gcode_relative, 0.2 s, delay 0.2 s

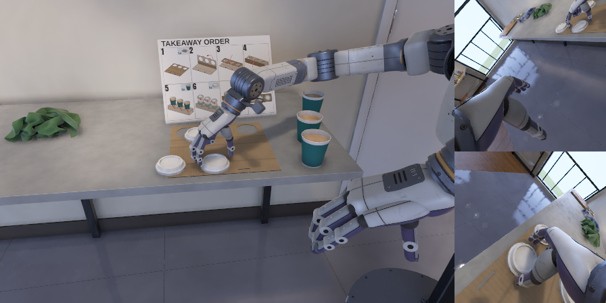R 661 -199 794, 0 0 -100, 92 39 0, 84, tips 15 -3 124, 24 96 125, 6 96 125, -10 40 66, -22 39 60. L 451 270 952, 1 0 -100, -95 31 -1, 96, tips 15 12 123, 21 -106 124, 4 -106 125, -13 -107 122, -28 -104 102. Base. Camera 640 563 1279, -2 -85 -52, -100 2 0

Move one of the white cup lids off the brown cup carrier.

T1 G91 G1 X0.0 Y0.0 Z0.0 A0.0 B0.0 C0.0 S84.1
